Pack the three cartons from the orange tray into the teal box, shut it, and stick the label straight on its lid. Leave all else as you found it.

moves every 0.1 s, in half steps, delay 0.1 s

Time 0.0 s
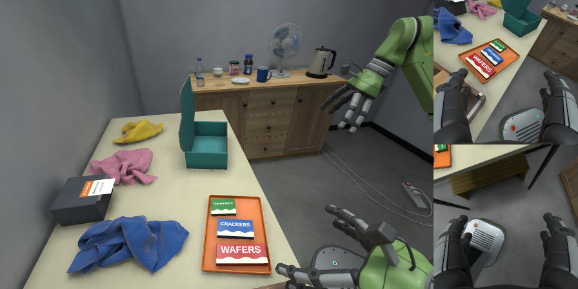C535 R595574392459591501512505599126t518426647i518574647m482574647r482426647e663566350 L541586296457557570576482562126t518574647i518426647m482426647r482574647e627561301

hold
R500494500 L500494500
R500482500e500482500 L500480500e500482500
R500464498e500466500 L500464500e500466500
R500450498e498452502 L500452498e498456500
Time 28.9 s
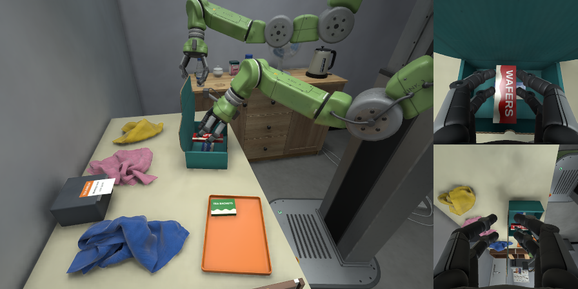C535 R479562449492590458600507494028t518478647i518522647m482522647r482479647e557520453 L490594400441580503505500600034t518525646i518475646m482474647r482527647e587551350

L504536502m500510498
L502518496500502500500
hold
hold
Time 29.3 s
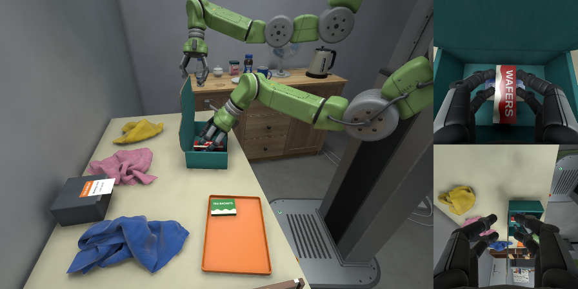C535 R479562448492590458600507494028t518478647i518522647m482522647r482479647e557520453 L490602402440580503506500600034t518525646i518475646m482474647r482526647e587551351

Lt500504500i500497500m500507498r500493498
L500500498t500509500i500491500m500500499r500499498
L500498498t500514500i500486500m500493499r500507499
L502494498t500516500i500483500m500484500r500515500
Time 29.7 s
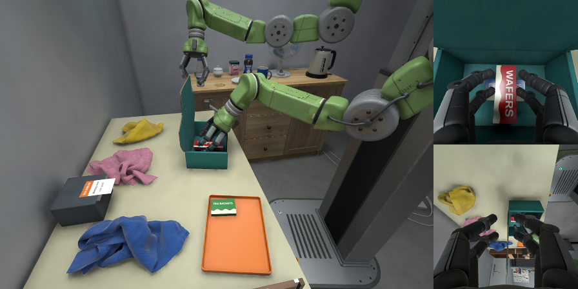C535 R479562448492590458600507494028t518478647i518522647m482522647r482479647e557520453 L490602402441580503506500600046t518531646i518470647m482473646r482528646e587551351

L502476498t500512500m500482500r500517500
L505458494
L510434479m500494500r500506500
L517422458
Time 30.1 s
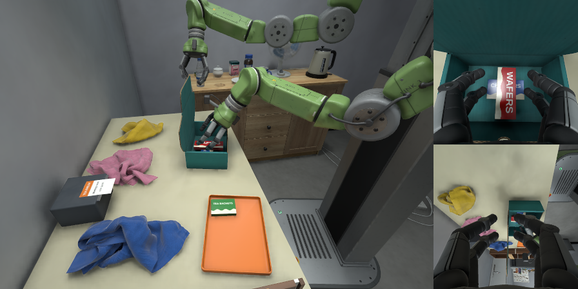C535 R479562449492590458600506494028t518478647i518522647m482522647r482479647e557520453 L491595401441580504506500600074t518545646i518455647m482455646r482544646e588551350

L522434430498498500500
L523458406496496500500
L520476392496496500500
L519486387496496500500
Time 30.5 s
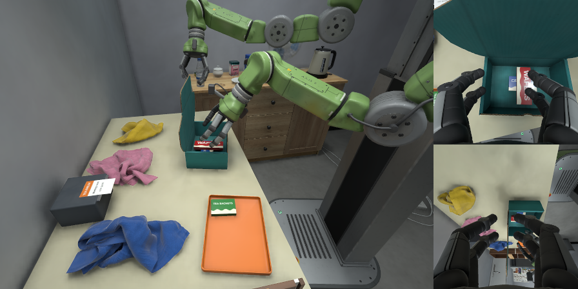C535 R479562448492590458600506494028t518478647i518522647m482522647r482479647e557520453 L495585386441581502505501600074t518546646i518455647m482455646r482545646e594550344

L519494385494496501500
L519502387494496501500
L520508390494494501500
L520512390
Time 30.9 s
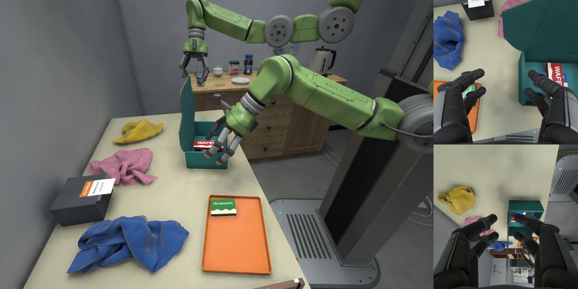C535 R479562448492590458600506494028t518478647i518522647m482522647r482479647e557520453 L499584360441580497502505600074t518546646i518455647m482455646r482545646e608550337

L520518390494496499500
L518524391494494499500
L510534409
L504544428496496502500
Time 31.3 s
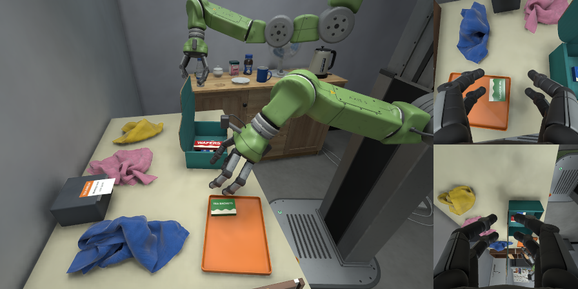C535 R479562448492590458600507494028t518478647i518522647m482522647r482479647e557520453 L502588340441581494499507600075t518546646i518455647m482455646r482545646e614549339

L497544459
L496536485
L496520498
L500508500
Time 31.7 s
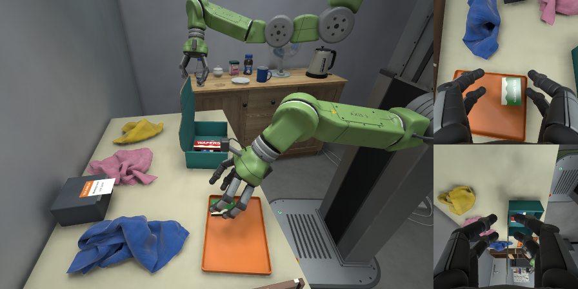C535 R479562448492591458600506494028t518478647i518522647m482522647r482479647e557520453 L501597333441580492498508600075t518546646i518455647m482455646r482545646e615550341

L500502500
hold
hold
hold
L502514498
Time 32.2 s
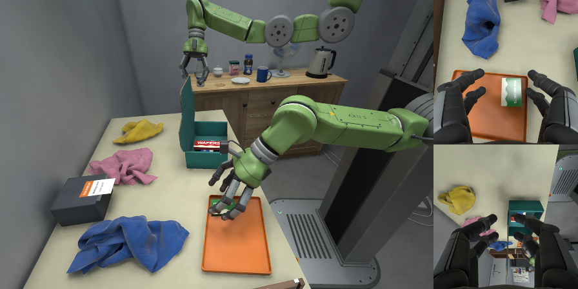C535 R479562448492590458600507494028t518478647i518522647m482522647r482479647e557520453 L501598333441580492498509600075t518546646i518455647m482455646r482545646e615550341

L502526496
L502528496
L502520498
hold
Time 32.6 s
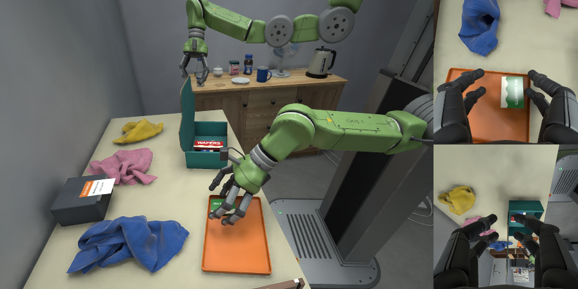C535 R479562448492591458600507494028t518478647i518522647m482522647r482479647e557520453 L501603332441580492498508600075t518546646i518455647m482455646r482544646e615551341

hold
Lr500502500
hold
Lr500503501
L502500498
L502500496r500504501
L503500494
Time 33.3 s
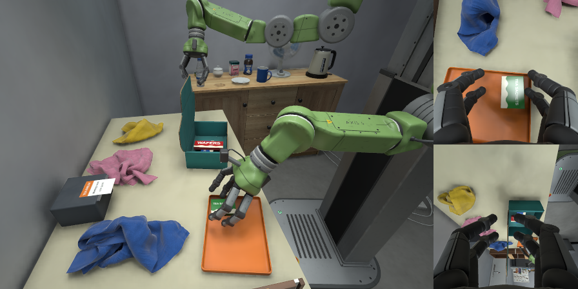C535 R479562448492590458600507494028t518478647i518522647m482522647r482479647e557520453 L501603332441580492498508600075t518546646i518455647m482455646r482544647e615551341

L501500488
L502500480
L501496476
L502482486r500500499
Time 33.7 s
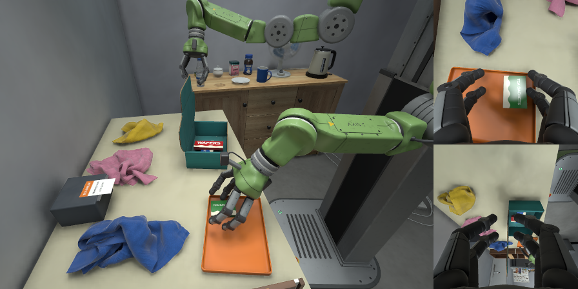C535 R479562448492590458600506494028t518478647i518522647m482522647r482479647e557520453 L501603329441580492498508600075t518546646i518455647m482455646r482548647e615551342

L502470500r500499499
L501470512508498501500r500498499
L502478518516498500500
L500486514514500500500r500499500
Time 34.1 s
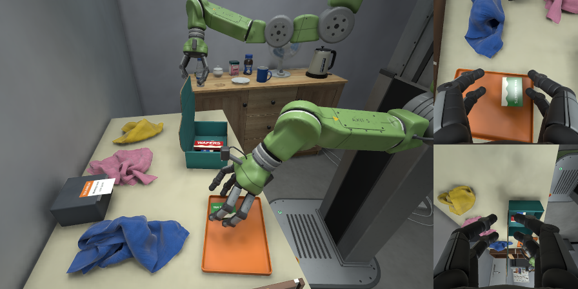C535 R479562448492590458600507494028t518478647i518522647m482522647r482479647e557520453 L501598330441580495498505600075t518546646i518455647m482455646r482546646e615550342

L501494506
L502498500502500500500
hold
hold
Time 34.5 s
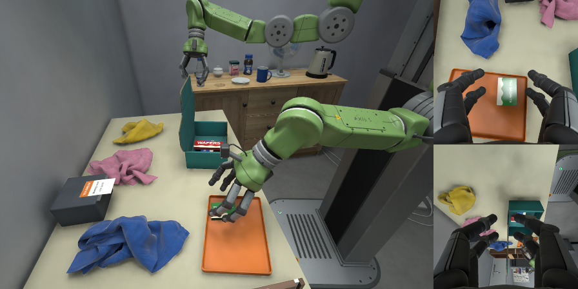C535 R479562448492590458600507494028t518478647i518522647m482522647r482479647e557520453 L501597331441581499497500600075t518546646i518455647m482455646r482545646e615550342

hold
L500518496490500501500
L501534492482502500500
L503532492486502500500
L502520496
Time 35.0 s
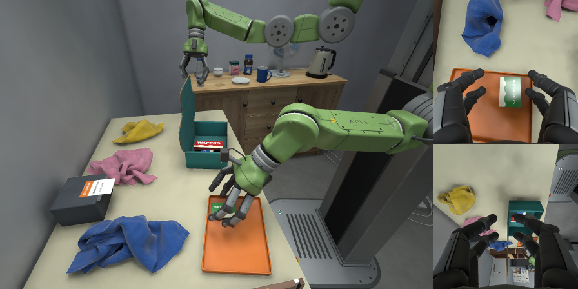C535 R479562448492591458600506494028t518478647i518522647m482522647r482479647e557520453 L501602330441580492498508600075t518546646i518455647m482455646r482545646e615551341

L502510498
hold
hold
hold
L500502500
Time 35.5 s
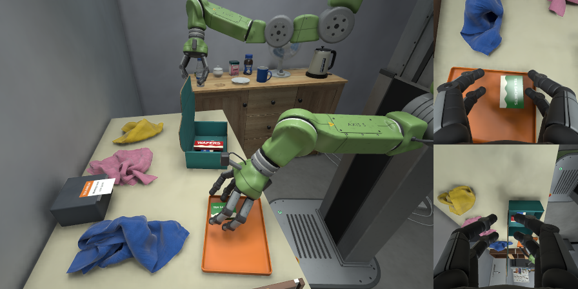C535 R479562448492590458600507494028t518478647i518522647m482522647r482479647e557520453 L501603330441580492498509600075t518546646i518455647m482455646r482545646e615551341

L500504500
hold
hold
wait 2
L502500496
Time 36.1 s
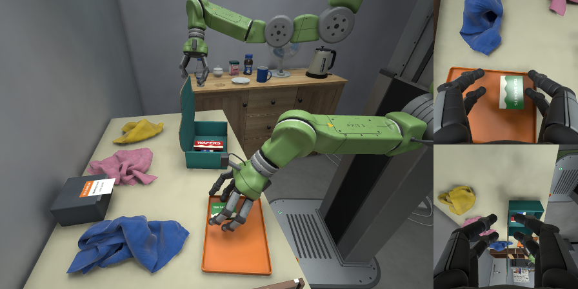C535 R479562448492590458600507494028t518478647i518522647m482522647r482479647e557520453 L501604330441580492498509600075t518546646i518455647m482455646r482545646e615551341

L503500492
L503500490
L501498488
L501496488
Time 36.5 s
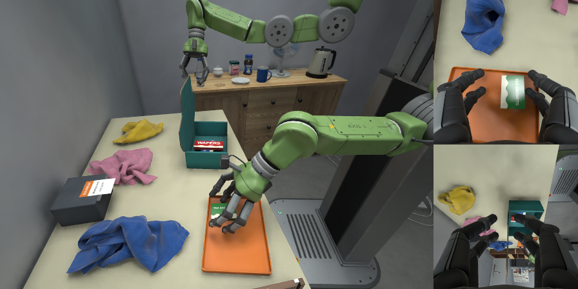C535 R479562448492590458600507494028t518478647i518522647m482522647r482479647e557520453 L501604328441580492498509600075t518546646i518455647m482455646r482545646e615551342

L500480496
L502466504502498500500
L501464512508498501500
L502474514516500500500
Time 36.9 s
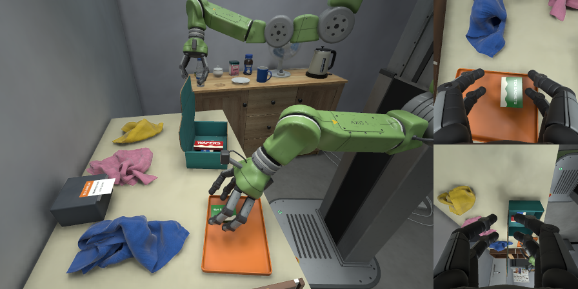C535 R479562448492590458600507494028t518478647i518522647m482522647r482479647e557520453 L501599329440580493497506600075t518546646i518455647m482455646r482545646e615550342

L501486510514500500500
L502494504
hold
L502498500
hold
